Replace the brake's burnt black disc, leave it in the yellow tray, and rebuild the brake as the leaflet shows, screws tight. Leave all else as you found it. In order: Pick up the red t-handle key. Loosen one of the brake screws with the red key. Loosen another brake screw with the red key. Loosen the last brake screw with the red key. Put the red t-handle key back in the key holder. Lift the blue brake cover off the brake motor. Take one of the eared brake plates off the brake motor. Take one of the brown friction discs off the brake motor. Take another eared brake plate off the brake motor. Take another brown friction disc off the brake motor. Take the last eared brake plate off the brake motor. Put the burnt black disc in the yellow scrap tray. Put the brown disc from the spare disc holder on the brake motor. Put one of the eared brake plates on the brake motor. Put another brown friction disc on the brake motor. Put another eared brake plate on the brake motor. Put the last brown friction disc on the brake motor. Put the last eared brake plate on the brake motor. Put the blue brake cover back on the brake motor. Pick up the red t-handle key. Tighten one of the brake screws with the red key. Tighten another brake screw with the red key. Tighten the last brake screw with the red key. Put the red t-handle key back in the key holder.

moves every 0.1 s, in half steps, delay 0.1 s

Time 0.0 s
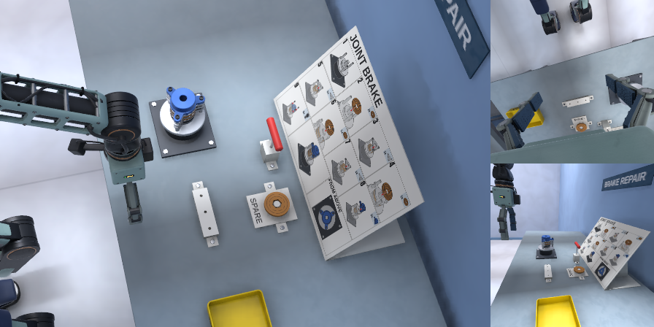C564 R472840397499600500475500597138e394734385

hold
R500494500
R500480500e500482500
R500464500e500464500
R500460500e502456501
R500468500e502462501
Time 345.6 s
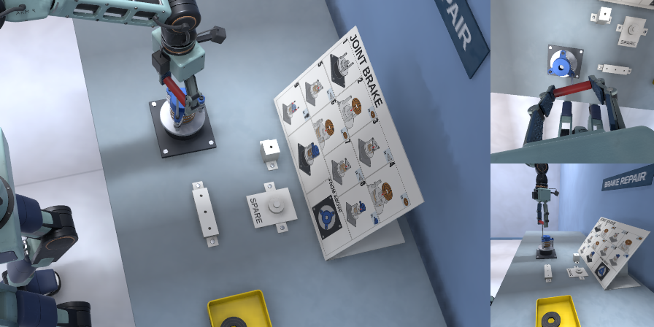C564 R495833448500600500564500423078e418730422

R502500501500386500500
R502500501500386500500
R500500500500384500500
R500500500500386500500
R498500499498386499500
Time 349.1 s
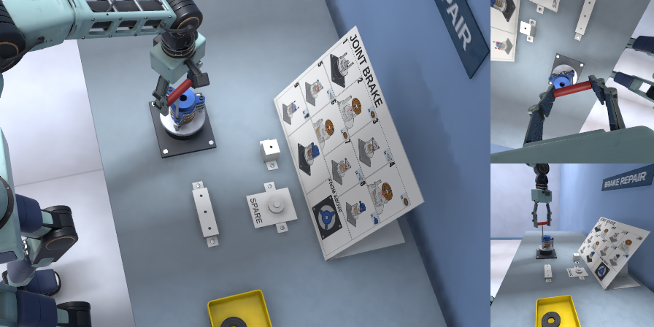C564 R495835448500600500427500431078e427728406

R499502502499618502500
R499502502499616502500
R500502500502614501500
R500502500502614501500
R499502502500614500500
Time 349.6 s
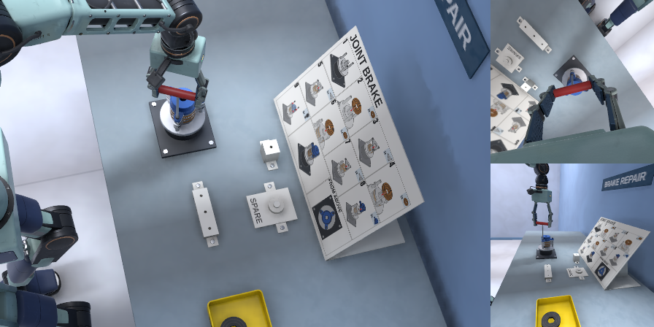C564 R495835448500600500406500533078e426728409

R501502503500616500500
R501502503500614500500e492502516
R502502501502612501500
R502502501502612501500
R502502501501614498500
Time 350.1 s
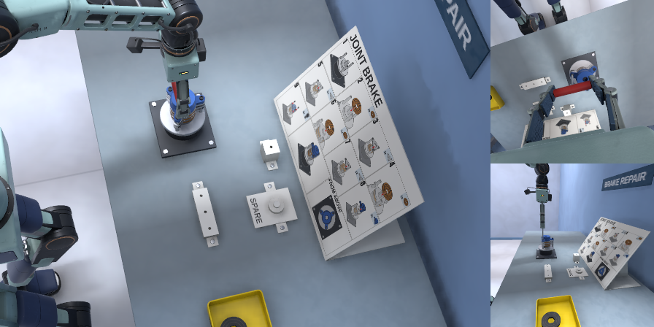C564 R495835448499600500486500599078e424729412

R501502503501614498500
R502502501501614498500
R502502501502616501500
R502502501502616501500e489504519
R500502500501614498500
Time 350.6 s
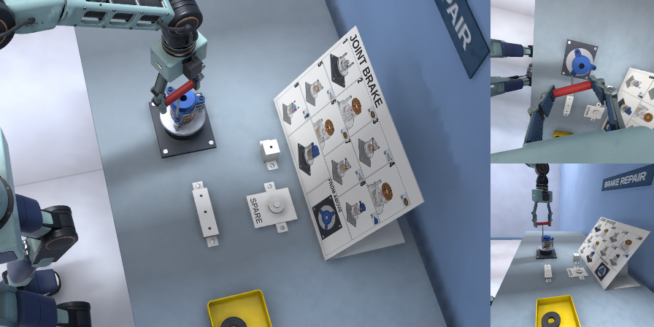C564 R495835448499600500582501558078e422729416

R500502500499604497500
R502502501501566498500
R503502499500524500500
hold
hold
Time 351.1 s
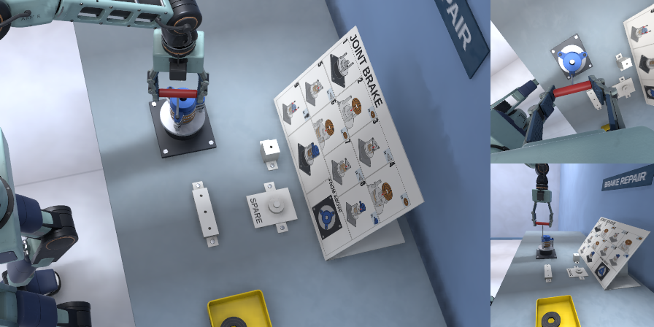C564 R495835448499600499600501500078e420730419

R501502498501536498500
R501502498501564498500
R500502500501550498500
hold
hold
